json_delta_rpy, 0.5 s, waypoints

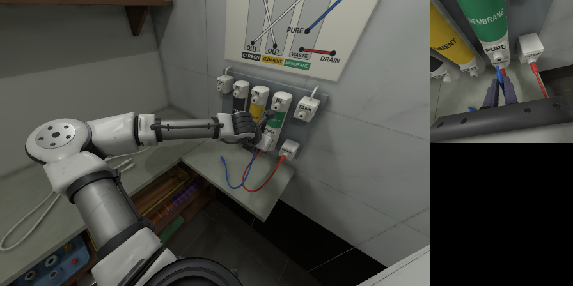R 619 -332 159, 34 -60 -72, -86 -50 1, 12. Base. Head -19 41. Camera 250 -27 553, 72 -24 -66, -32 -95 0

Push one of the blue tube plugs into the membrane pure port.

{"arm": {"position": {"x": -1.1, "y": -5.9, "z": 11.8}, "rotation": {"roll": -0.9, "pitch": -0.4, "yaw": -0.5}, "grip": 0.00}, "base": {"forward": 0.1, "left": -0.1, "turn_left": 0.0}, "head": {"pan": -0.1, "tilt": 0.1}}
